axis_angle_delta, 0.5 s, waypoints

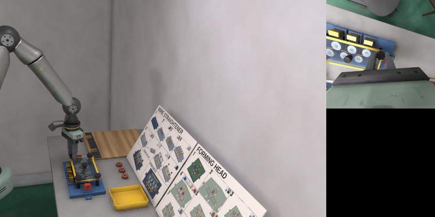R 309 -255 66, 0 0 -100, 54 84 0, 26. Base. Camera -945 -993 807, 91 25 -33, 29 -96 7

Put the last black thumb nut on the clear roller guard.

position: 0.0 0.0 -0.1; rotation: -0.06 -0.11 -0.99 0.1; gripper: 4.1
base: 0.0 0.0 0.0
